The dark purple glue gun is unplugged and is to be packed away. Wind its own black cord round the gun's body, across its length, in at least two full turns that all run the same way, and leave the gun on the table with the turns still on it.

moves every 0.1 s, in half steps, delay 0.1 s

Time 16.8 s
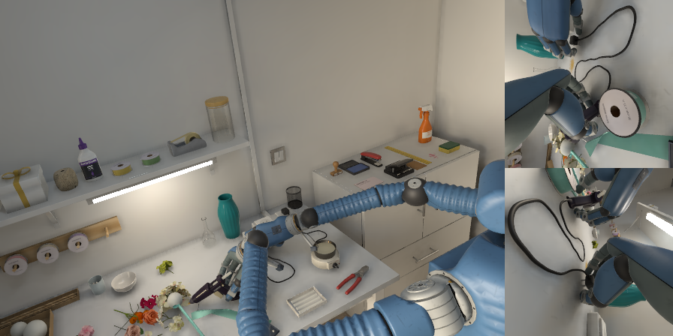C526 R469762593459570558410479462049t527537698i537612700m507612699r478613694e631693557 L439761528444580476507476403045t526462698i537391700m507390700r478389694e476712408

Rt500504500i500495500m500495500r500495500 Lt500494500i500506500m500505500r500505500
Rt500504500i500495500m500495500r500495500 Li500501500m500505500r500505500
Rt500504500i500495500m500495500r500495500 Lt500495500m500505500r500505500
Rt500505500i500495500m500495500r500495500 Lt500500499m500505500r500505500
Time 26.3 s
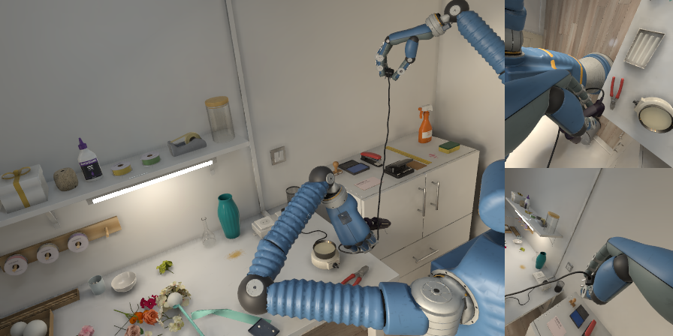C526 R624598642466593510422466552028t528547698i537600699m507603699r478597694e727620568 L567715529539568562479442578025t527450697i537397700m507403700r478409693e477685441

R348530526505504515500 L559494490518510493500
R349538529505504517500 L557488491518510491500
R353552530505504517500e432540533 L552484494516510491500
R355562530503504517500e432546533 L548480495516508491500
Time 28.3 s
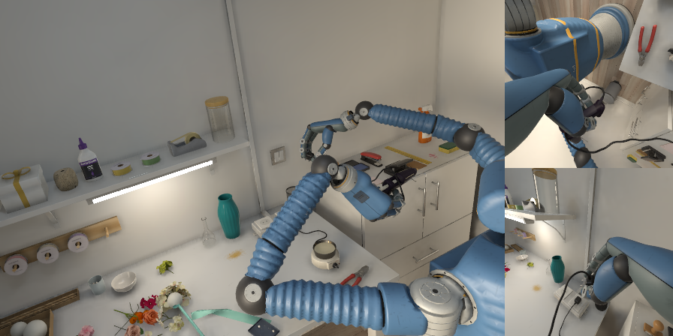C526 R542686640451583474428478566028t527547698i537600699m507603699r478597694e694662589 L588673531559532574454438564025t527450697i537397700m507403700r478409693e477682439

R544636423465484501500e548604534 L487398514492494478500
R552630415465484501500 L483398515492492480500
R560620406467484502500 L478400518491490482500
R564610397467482503500 L475402522491488482500
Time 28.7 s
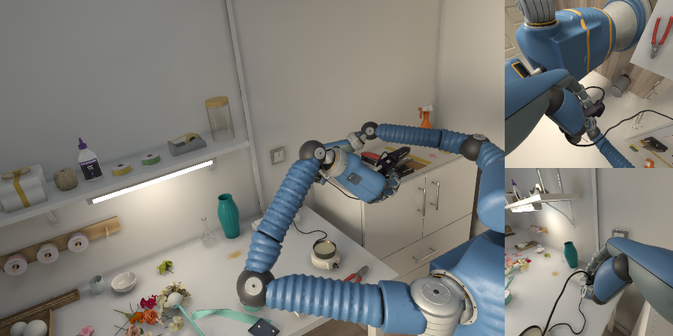C526 R549708626452576455423489563028t527547698i537600699m507603699r478597694e707677595 L584656534560530574445448566025t527450697i537397700m507403700r478409693e478678442

R567600389469484504500e573590513 L468406526489484482500
R571590382471484504500e576586507 L463410531489482484500
R576578377475488503500e583578503 L458416538489480484500
R581564372477488503500 L454422544491478486500e510478522
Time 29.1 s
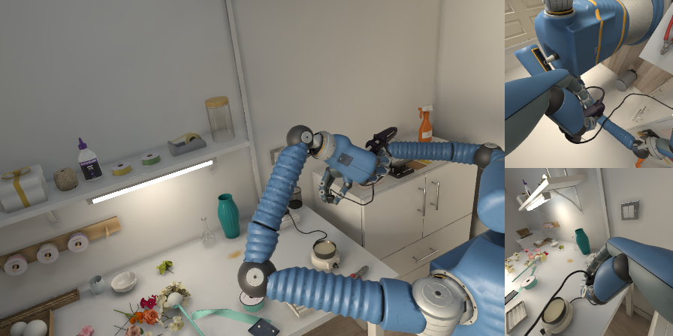C526 R558722609453567442420495559028t527547698i537600699m507603699r478597694e718686596 L579643538557530576437457565025t527450697i537397700m507403700r478409693e479673444

R592548370481492504500 L447430550491474486500
R599536371483492503500 L444440556490472488500
R614522380 L440452565492468490500
R624508392e616502470 L439462569494466491500
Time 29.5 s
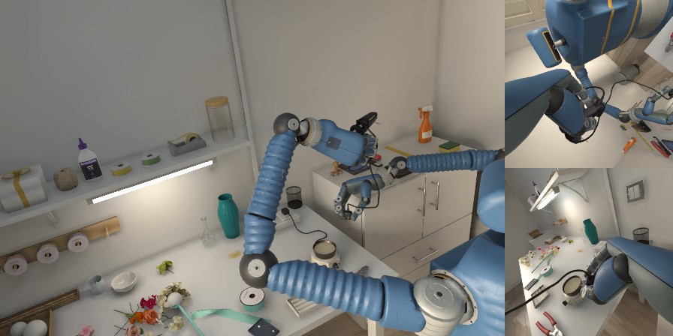C526 R575731585453559435418498558028t527547698i537600699m507603699r478597694e742693593 L568631548548533581424468557025t527450697i537397700m507403700r478409693e481667448

R638498412499494496500e626496460 L438480573495462493500
R648490432503494495500e630494451 L440494576495462493500
R658484456508494491500e632492441 L444510576497462495500
R662478476512494490500e630494432 L448520575496464497500
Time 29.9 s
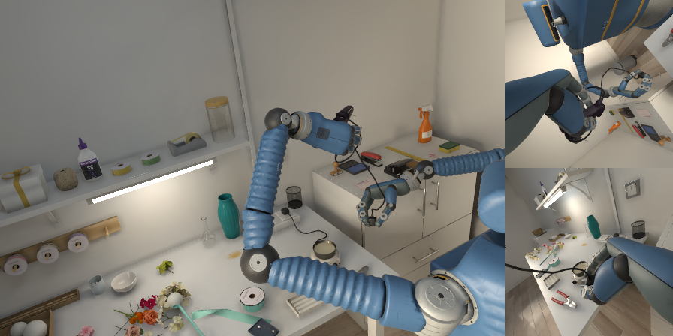C526 R598730573453561436418498558028t527547698i537600699m507603699r478597694e766691585 L556630561532535588413474542025t527450697i537397700m507403700r478409693e482665448

R662470496515494489500e623498427 L453532570498468500500
R660460514516494489500e614496423 L458540567500470500500
R655450529519494487500e597494426 L463552564500472500500
R649440542519494487500e584490429 L467560563500474500500
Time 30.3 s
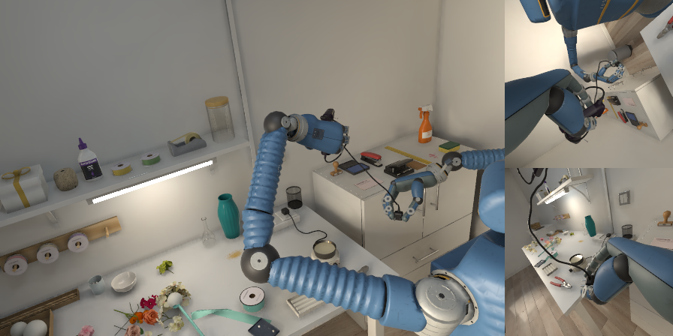C526 R625726574456569443418496558028t527547698i537600699m507603699r478597694e788689570 L548636573517537592407475527025t527450697i537397700m507403700r478409693e482665448

R641428551519496487500e563490439 L471566562500478500500
R633420559519496487500 L474570558502480500500
R623410566518496489500 L476574556502482500500
R616402570520496490500 L481578553502484500500
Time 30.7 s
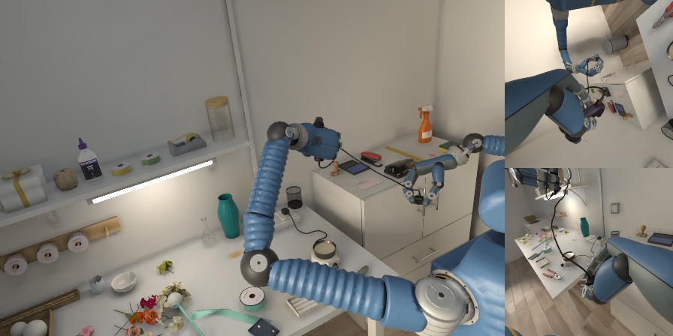C526 R645716583459577450418494557028t527547698i537600699m507603699r478597694e798688561 L543646583506537593404475516025t527450697i537397700m507403700r478409693e481668448

R606392570520496490500 L484582550500484500500
R598382571522496490500 L488588549500486502500
R586374568522498490500 L492590547500488502500e497536516
R574364566522498490500 L495592544498490502500
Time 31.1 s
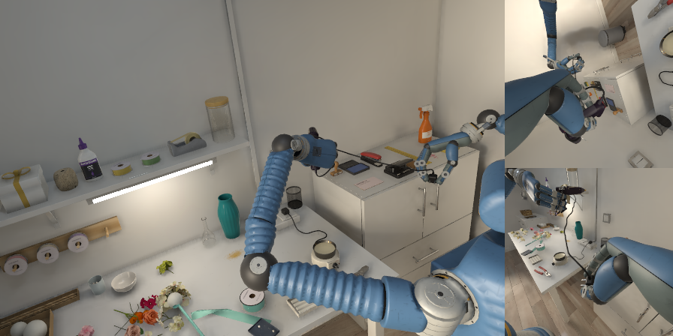C526 R665697598463585461418490556028t527547698i537600699m507603699r478597694e802685556 L540662593496538592403475506025t527450697i537397700m507403700r478409693e480673448

R559360559523496488500e460456539 L498592538498492500500
R545360550522496490500e450450545 L499588535498492500500
R529384537518496491500e453456541 L501572525
R518414522513498495500 L503550515
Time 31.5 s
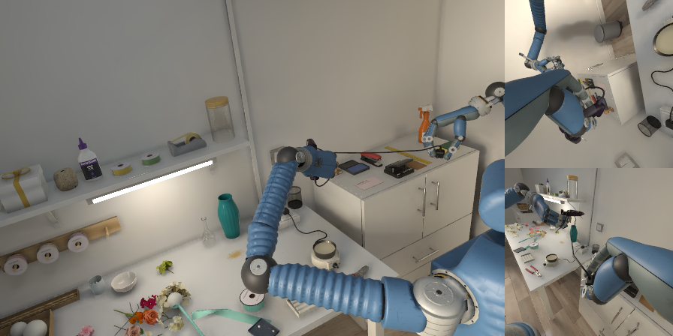C526 R673675608468590471416487553028t527547698i537600699m507603699r478597694e797678561 L540677600492540591403475502025t527450697i537397700m507403700r478409693e480678451

R510450510 L503526505
L500510500500500500500
hold
R501494496
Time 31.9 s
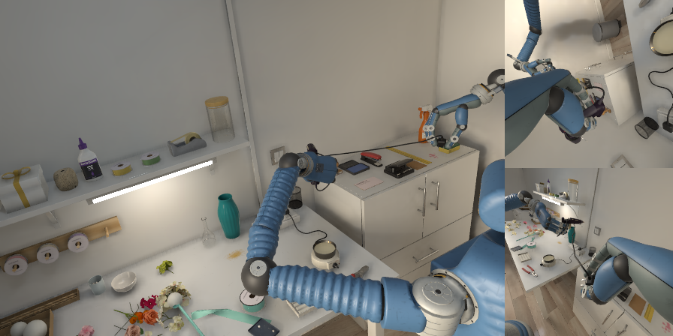C526 R675670610469592474416487553028t527547698i537600699m507603699r478597694e795675562 L540681601492540591403475502025t527450697i537397700m507403700r478409693e480679451

hold
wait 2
L499496496
R495496497 L497496495502498500500
L495496493
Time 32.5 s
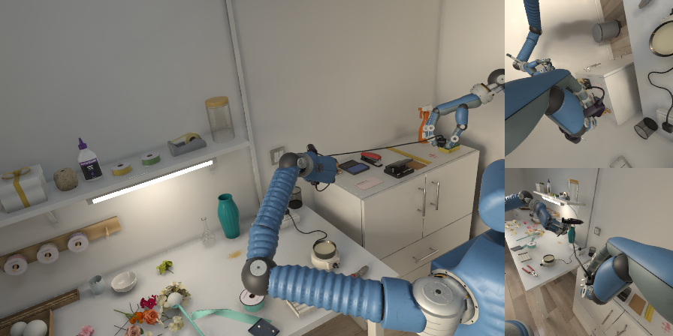C526 R675670610469592474416487553028t527547698i537600699m507603699r478597694e795675562 L540681601492540591403475502025t527450697i537397700m507403700r478409693e480679451

hold
R497496495
hold
hold
hold
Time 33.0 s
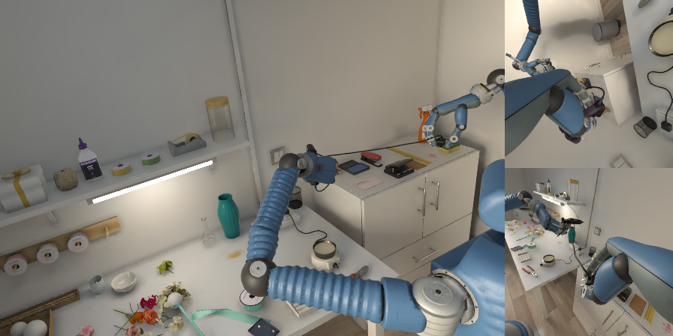C526 R674670610469592474416487553028t527547698i537600699m507603699r478597694e794675562 L540681601491540591403475501025t527450697i537397700m507403700r478409693e480679450

R498476498504498499500 L500506500
R498450502507498497500 L504518503500500500500
R491404506513496495500 L509542506498498500500
R482368511518496493500e423428546 L514562509496498499500
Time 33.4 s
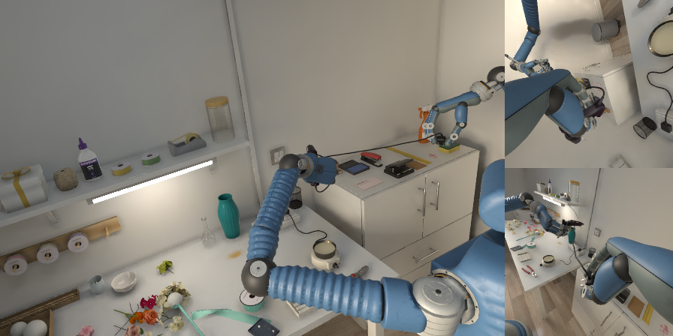C526 R674664611471593476415486551028t527547698i537600699m507603699r478597694e792671564 L540684602491540591403475501025t527450697i537397700m507403700r478409693e480680451

R464340509520494492500 L523576509494498501500
R444330503522494490500 L527576506494500501500
R423332497522494490500 L533572500492502500500
R406338491524494491500e362374525 L538566495492504498500
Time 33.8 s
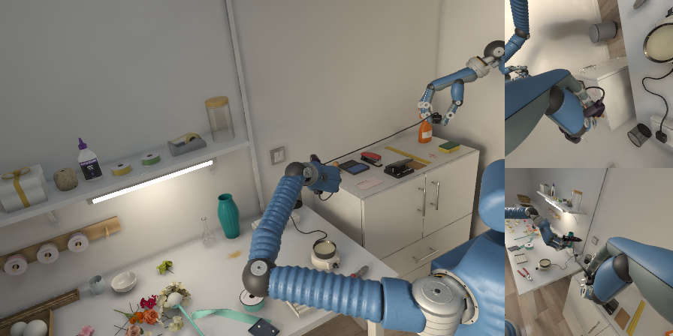C526 R667637613476596485413485547028t527547698i537600699m507603699r478597694e775654571 L544698604490544589403474502025t527450697i537397700m507403700r478409693e480682453

R390346488524494493500e354378515 L544562493492506498500
R380356486524494495500e348382504 L551556490492508500500
R368366486521496496500e347386489 L558550487494510501500
R360376484523498497500e343392479 L565544482494512501500
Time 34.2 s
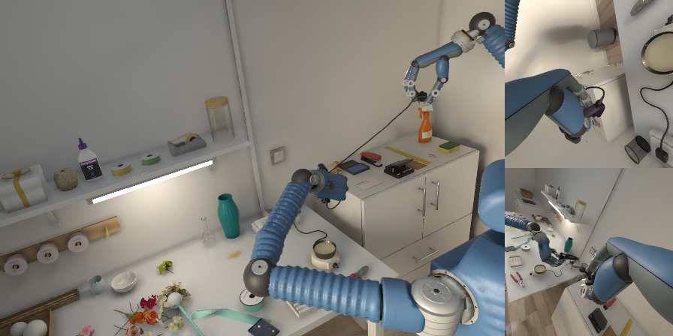C526 R649613613480598495410484541028t527547698i537600699m507603699r478597694e751633571 L553708603493548587404474507025t527450697i537397700m507403700r478409693e481684456

R352386484523500498500e341402470 L569538479494514499500
R344398485522502500500e338414461 L576532477494518499500
R336414485520502504500e342428456 L583526472494522499500
R331430486519504506500e344444452 L588522467496524499500
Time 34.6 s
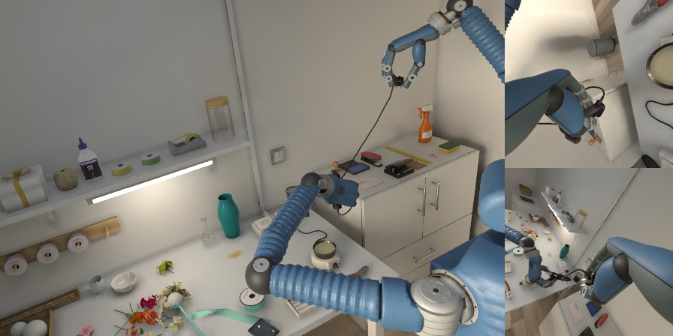C526 R624596611482598505410482539028t527547698i537600699m507603699r478597694e724617565 L565715599501551586405475516025t527450697i537397700m507403700r478409693e482686460

R327450487519506508500e355462459 L592516457498528500500
R325468489518510512500e368478465 L599512446502532500500e511530529
R322492491515512515500e394498481 L599504434504538501500e508534522
R325516495511514518500e415516497 L599496424508544500500e507538518
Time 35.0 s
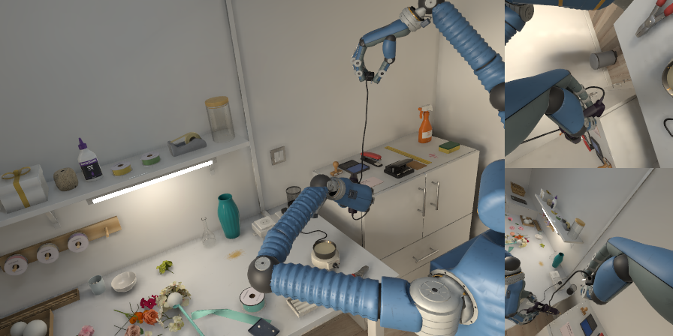C526 R594589610479597513412475541028t527547698i537600699m507603699r478597694e700610556 L582718591516551584409474533025t527450697i537397700m507403700r478409693e483690464

R333542509508514522500e439532520 L597486414512548500500e504538511
R344564524503516525500e456546538 L593480404515550499500
R361586541497516526500e467560552 L586466399517550497500
R376604557492516527500e475572562 L574452399517548495500
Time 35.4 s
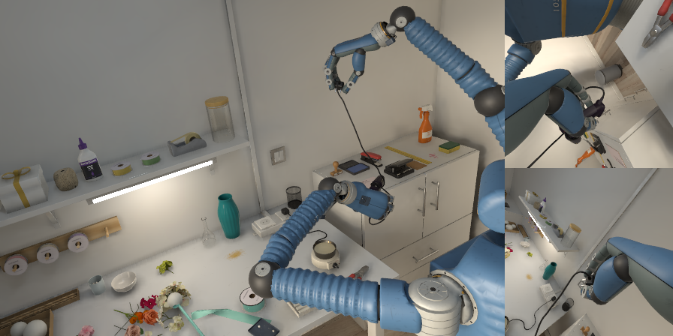C526 R567598613471594517419466548028t527547698i537600699m507603699r478597694e690615559 L598715576539544581421471554025t527450697i537397700m507403700r478409693e483695463

R394622568487512526500e478580569 L559436400518544493500
R410634574481510523500e477588571 L545424401516540493500
R426648575476508520500e476594571 L527410406514534493500
R437656569470504516500e474600568 L516396411514528491500
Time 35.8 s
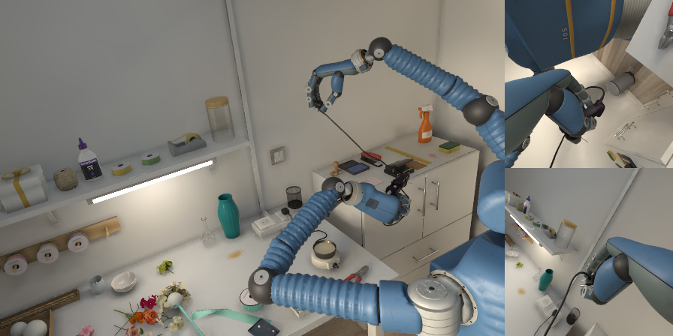C526 R549619624461592511427463557028t527547698i537600699m507603699r478597694e687627569 L607704559558535573434467568025t527450697i537397700m507403700r478409693e482697460

R451666560467502512500e477606565 L502388419512522490500
R462672547464498509500e478610561 L490384427510516490500
R473678531460494506500e482616558 L478380438508510489500
R482682517458492506500e487622556 L470380449506508489500
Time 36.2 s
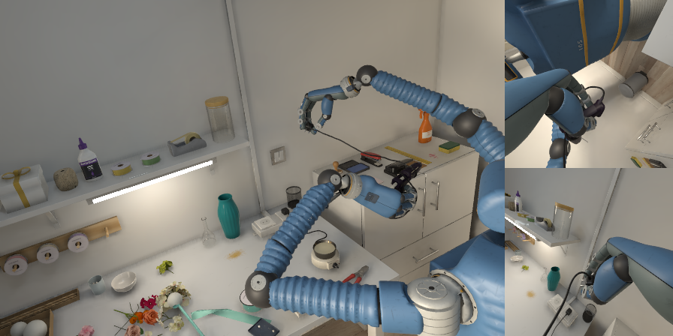C526 R541647632457590492428471563028t527547698i537600699m507603699r478597694e685643579 L607685546567527569440466572025t527450697i537397700m507403700r478409693e480694455

R494682501454488505500e495626554 L459382461506504489500
R505680487454486505500e504630552 L453386472504502489500
R516676471454484505500e515630548 L448388483504498489500
R526672452454482505500e524636544 L442390494502494488500
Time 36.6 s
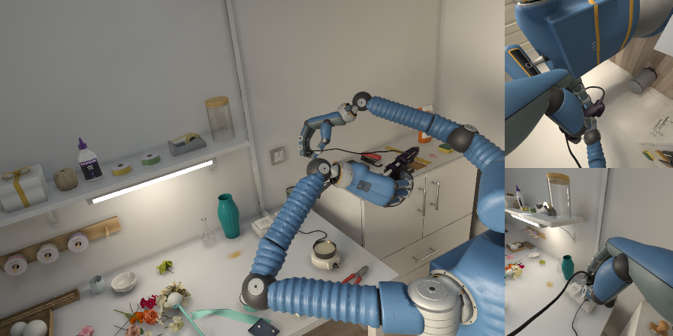C526 R540678630456583466424485563028t527547698i537600699m507603699r478597694e688664588 L599666540569522569439468572025t527450697i537397700m507403700r478409693e478691450

R536662434456482505500e539636539 L438394504502490490500
R543654419458482506500e551636533 L433396511500488490500
R552638402462484507500e568628526 L429400520500484492500
R563624388466486507500e584622519 L425402530498478491500
